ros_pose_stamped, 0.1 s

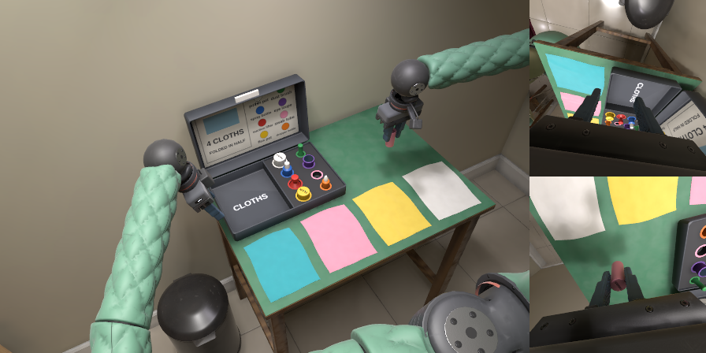R 662 22 131, 14 1 -99, -12 99 0, 24. L 579 553 155, 4 -34 -94, 99 12 0, 59. Camera -104 559 959, 66 -14 -73, -30 -95 -9
right_pose: {position: {x: 0.6618, y: 0.0215, z: 0.1313}, orientation: {x: -0.061, y: 0.996, z: 0.002, w: 0.068}}
right_gripper: {position: 0.0239}
left_pose: {position: {x: 0.5794, y: 0.5531, z: 0.1550}, orientation: {x: 0.653, y: 0.737, z: -0.116, w: 0.130}}
left_gripper: {position: 0.0590}

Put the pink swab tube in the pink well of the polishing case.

right_pose: {position: {x: 0.6657, y: 0.0661, z: 0.1313}, orientation: {x: -0.061, y: 0.996, z: 0.003, w: 0.070}}
right_gripper: {position: 0.0210}
